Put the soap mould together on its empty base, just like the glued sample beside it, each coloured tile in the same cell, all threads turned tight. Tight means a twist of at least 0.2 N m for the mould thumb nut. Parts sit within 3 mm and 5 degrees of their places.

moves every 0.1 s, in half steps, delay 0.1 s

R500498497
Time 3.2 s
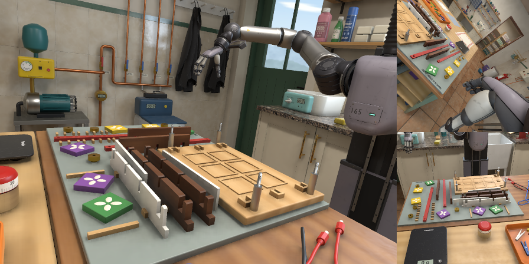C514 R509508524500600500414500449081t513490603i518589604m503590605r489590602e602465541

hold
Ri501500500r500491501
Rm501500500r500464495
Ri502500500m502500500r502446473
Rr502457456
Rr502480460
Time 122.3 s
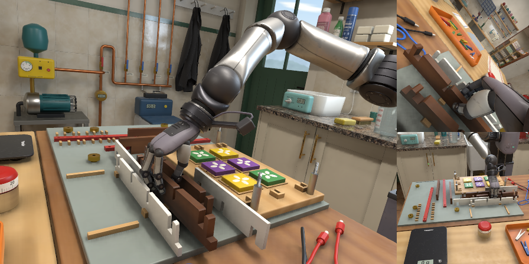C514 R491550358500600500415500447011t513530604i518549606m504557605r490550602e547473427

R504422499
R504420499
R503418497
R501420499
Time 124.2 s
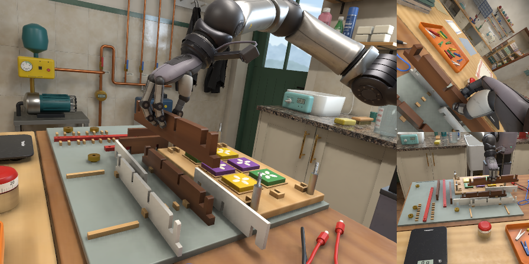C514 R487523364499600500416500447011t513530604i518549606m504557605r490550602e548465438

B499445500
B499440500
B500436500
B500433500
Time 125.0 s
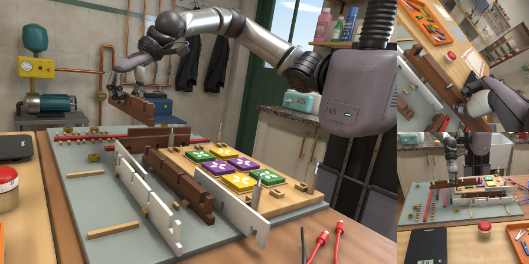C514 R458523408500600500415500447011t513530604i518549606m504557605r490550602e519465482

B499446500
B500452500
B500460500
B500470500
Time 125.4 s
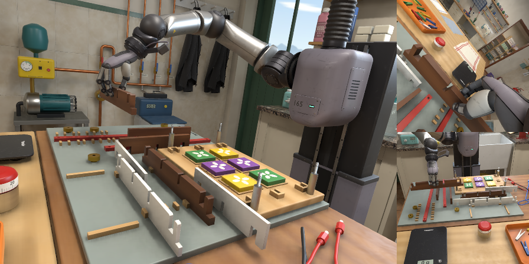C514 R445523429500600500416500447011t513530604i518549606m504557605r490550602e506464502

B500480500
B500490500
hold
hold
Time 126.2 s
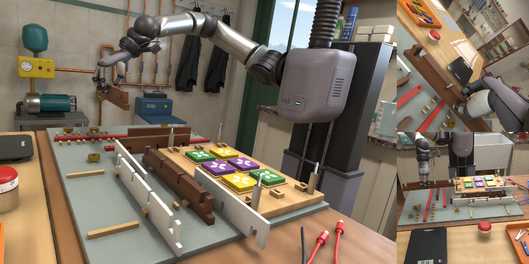C514 R440523436500600500416500446011t513530604i518549606m504557605r490550602e501465510

R561496454
R584498438
R599498428
R603500424
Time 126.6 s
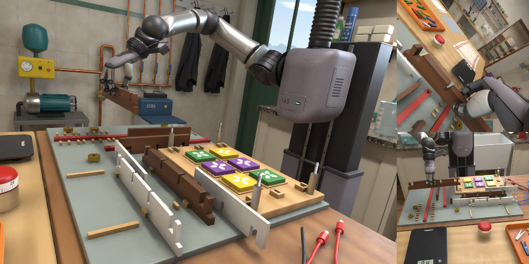C514 R449523430500600500415500447011t513530604i518549606m504557605r490550602e502461508

R605500422499498501500
R606498421
R608498422
R608498422
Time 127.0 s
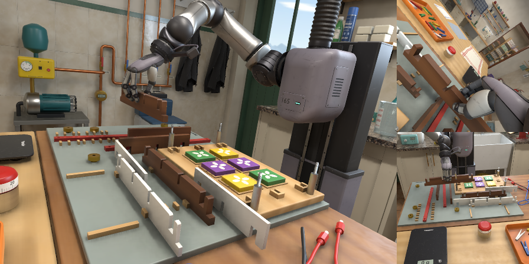C514 R467523416499600499416499446011t513530604i518549606m504557605r490550602e505455499

R606500421
R606500421
R606500421
R605502422
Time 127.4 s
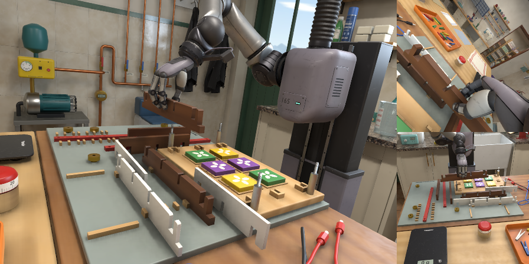C514 R486523402499600499416499446011t513530604i518549606m504557605r490550602e509449485

R597520429499500501500
R584542438
R556568458
R530586479
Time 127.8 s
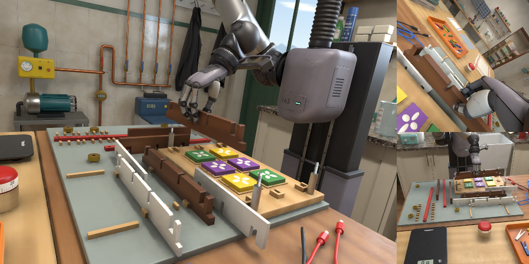C514 R504527389498600499416498446011t513530604i518549606m504557605r490550602e515448469

R510580493
R504560499
R501532501500498500500
hold
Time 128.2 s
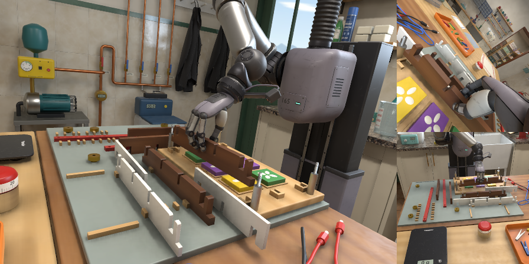C514 R507541387498600499416498446011t513530604i518549606m504557605r490550602e515453460

R501502501
hold
hold
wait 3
R504502502503502503500
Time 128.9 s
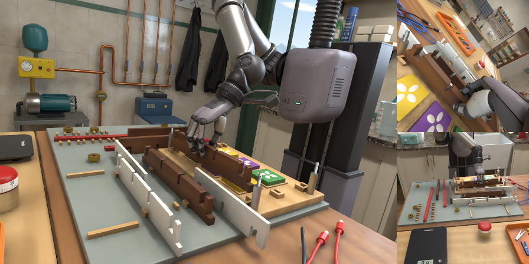C514 R507543387498600499416498445011t513530604i518549606m504557605r490550602e514454460

R505508503507504505500
R504510502
R503510500
hold
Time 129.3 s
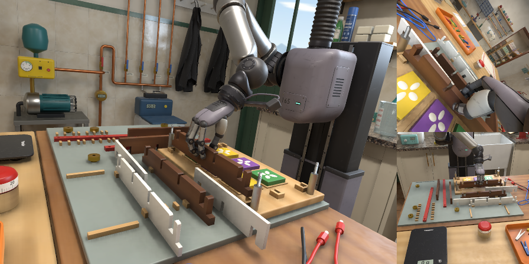C514 R508544387496600502415498447011t513530604i518549606m504557605r490550602e515455458

R500504500
R499502499
R499502499
R499502496
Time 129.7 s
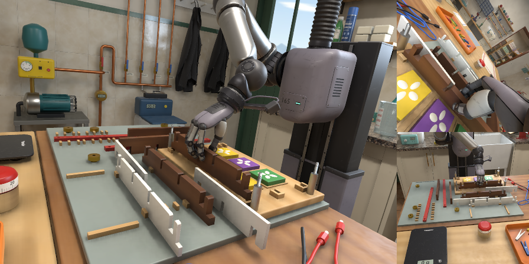C514 R507545387496600502415498447011t513530604i518549606m504557605r490550602e515455457

R499502496
R502502496
R504502496
R506502497
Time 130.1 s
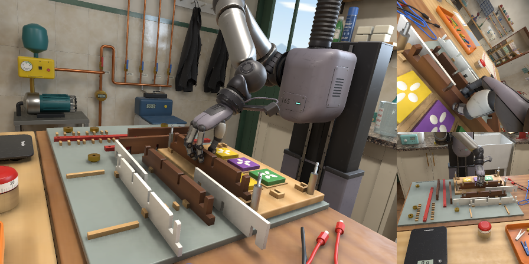C514 R507546386496600502415498447011t512530604i518549606m504557605r490550602e515456457

R506502500
R505500503
R505502503
R501500501
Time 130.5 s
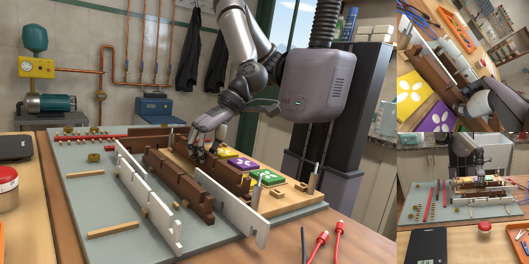C514 R508547386496600502415498447011t512530604i518549606m504557605r490550602e515456456

hold
R499504501
R499506501497500500500
R500506500
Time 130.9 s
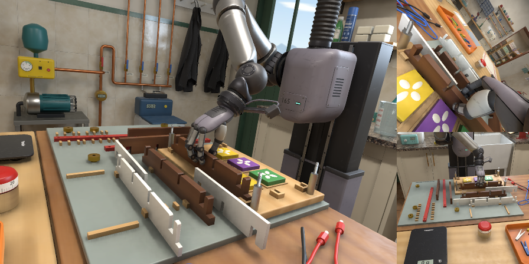C514 R508547387496600502415498447011t512530604i518549606m504557605r490550602e515456456

R501502501499500499500
hold
hold
hold
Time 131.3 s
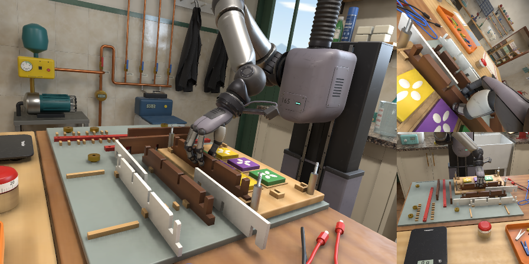C514 R508548387497600501415498447011t512530604i518549606m504557605r490550602e515457456

R501496499t499501500i500499500r500499500
R501492499t501500500i500499500r500499500
R501482499t500499500i500501500m500502500r500502500
R500468497t500498500i500502500m500503500r500503500
R491448490t500497500i500504500m500505500r500505500
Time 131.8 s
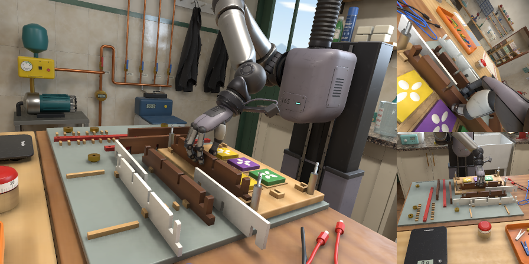C514 R508546387497600501415498447014t513528605i518551606m504558605r490551602e515456457

R477436475t500494500i500507500r500506500
R457446452499500499500m500501500
R439466431m500497500
R428486419500500497500i500501500m500496500
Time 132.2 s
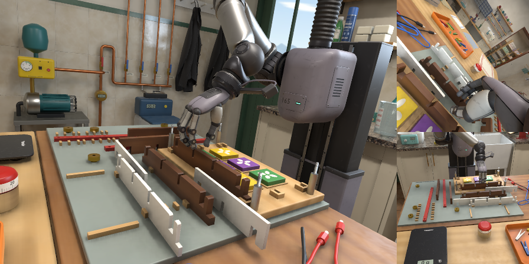C514 R502536381498600501415498447024t512522605i518557606m504561605r490558602e515454459

R424496415500498497500i500500499
R424500415
R427504418499498499500
R437522430
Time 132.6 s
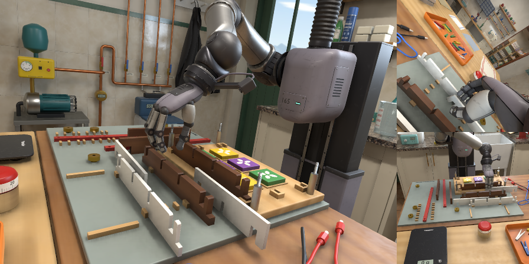C514 R489536366500600501416501446023t512522605i518557605m504558605r490558602e513464451

R451540445497500500500
R469548466
R488542484
R499524496
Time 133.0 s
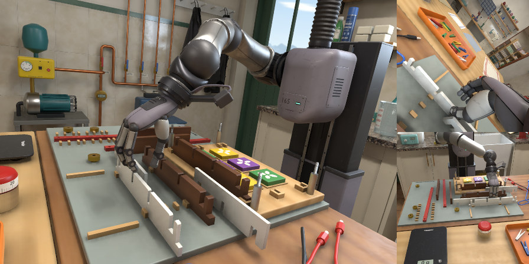C514 R480542356501600501416501446023t512522605i518557605m504558605r490558602e514479442

R503510500
hold
hold
hold
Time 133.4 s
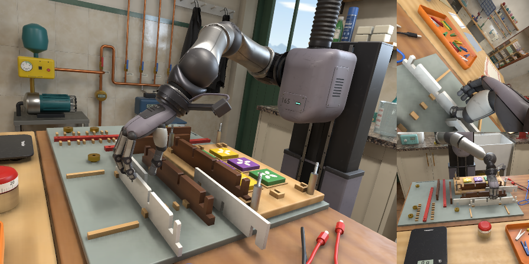C514 R480545356500600500416500446023t512522605i518557605m504558605r490558602e514481441

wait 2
R501512501
R501528501
R503538500
R503538500
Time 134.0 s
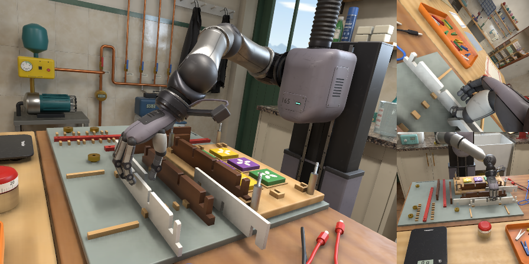C514 R480548356500600500416500446023t512522605i518557605m504558605r490558602e514482441

R503526500
hold
hold
R501498501
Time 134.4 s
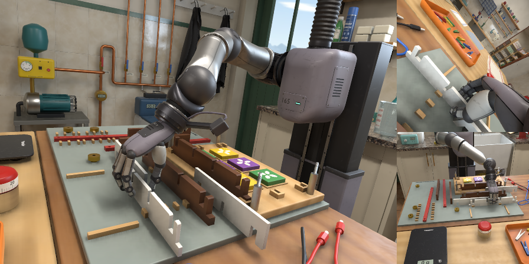C514 R480552356500600500416500446023t512522605i518557605m504558605r490558602e515485440

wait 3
R501498501
hold
hold
R501498501t501511500i500492500r500490500
hold
Ri500492500r500491500
Ri499493500
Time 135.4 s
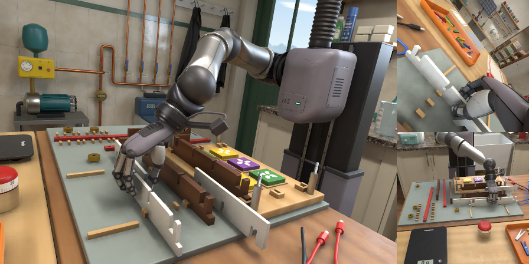C514 R480552356500600500416500446014t513528605i518552605m504558605r490551603e514485440

hold
Rt500503499r500498499
Rt499505498i500496499
Rt499507498i500495499
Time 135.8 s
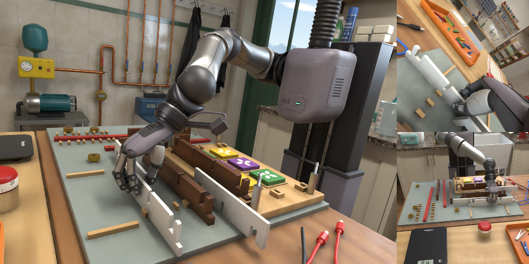C514 R480552356500600500416500446009t513531605i517547606m504558605r490548603e514485440

Rt499508497i500494498r500499499
Rt499509496i500493497
Rt499510496i500494497
Rt499511496
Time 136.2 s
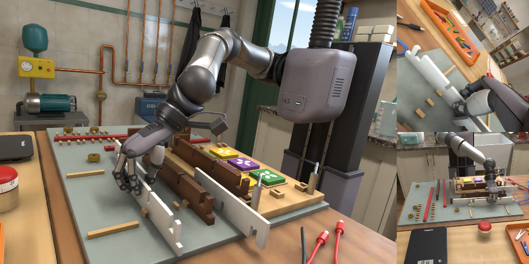C514 R480552356500600500416500446007t512532604i518546606m504558605r489547602e514485440

hold
R503494500
R503482500
R501462501
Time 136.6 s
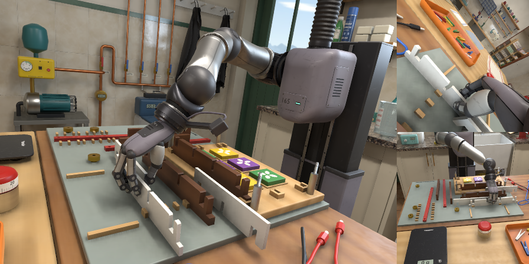C514 R480552356500600500416500446007t512533604i519547605m504558605r489548602e514485440

R501434501
R503410503
R509396508
R519396515
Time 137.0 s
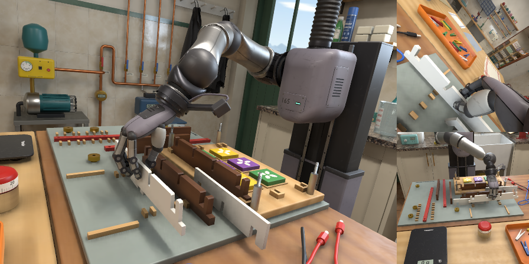C514 R480542356500600500416500446007t512533604i519547605m504558605r489548602e514480442

R542418538
R569446559
R586472578
R594488587500502500500e510414566
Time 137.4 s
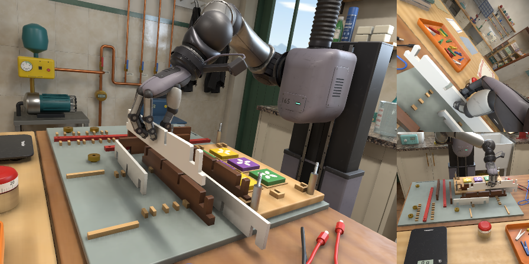C514 R486528362500600500416500446007t512533604i519547605m504558605r489548602e513467449

R597496590e518422559
R597500590501502501500e522432555
R598500589501502501500
R597502588
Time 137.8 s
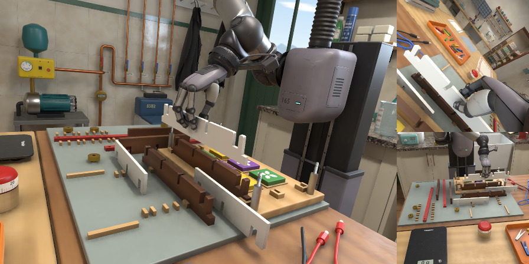C514 R503526378499600499415499447007t512533604i519547605m504558605r489548602e516452460

R594512585500502500500
R586528578
R562556557
R538578533
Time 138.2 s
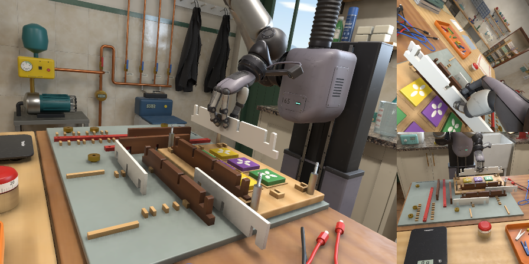C514 R519528393498600499415498448007t512533604i519547605m504558605r489548602e520444467

R518578514
R507562505
R504534502
R501514501
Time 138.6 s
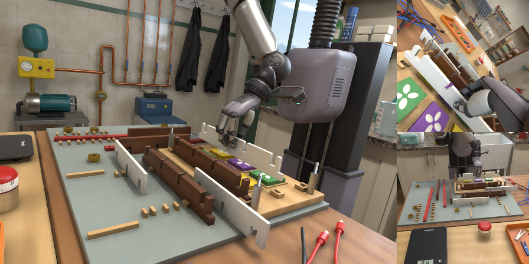C514 R524541397498600499415498448007t512533604i519547605m504558605r489548602e521447461

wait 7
R501500499
hold
hold
R501504501501500501500
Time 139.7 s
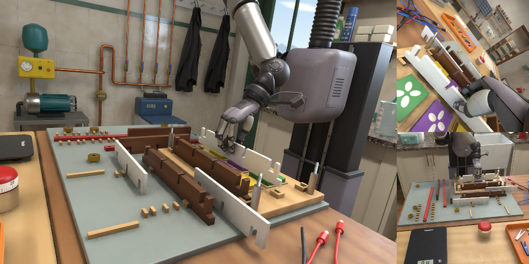C514 R524543398499600499415498448007t512533604i519547605m504558605r489548602e520448460

R503508503
R503510503
R501510501501500501500
R500508500
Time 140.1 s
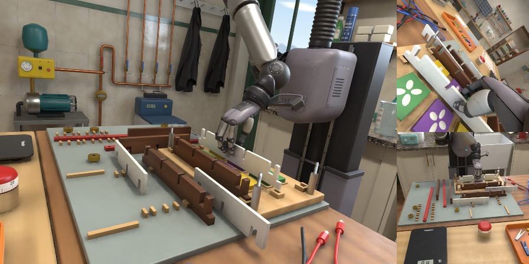C514 R524544398498600500415498448007t512533604i519547605m504558605r489548602e521448459

hold
R499502499
R497502497
R497502494
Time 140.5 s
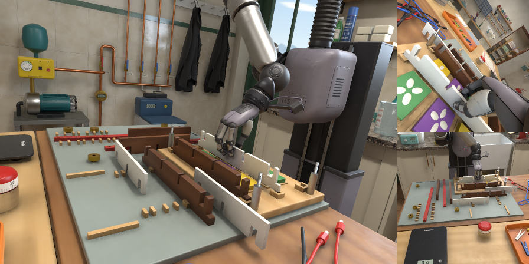C514 R524545398497600500415498448007t512533604i519547605m504558605r489548602e521449458

hold
R502502496
R504504496
R506504497
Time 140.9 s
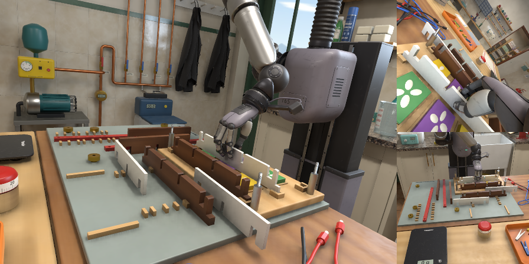C514 R523546397497600501415498448007t512533604i519547605m504558605r489549602e520449458

R506502500
R505502503
hold
hold
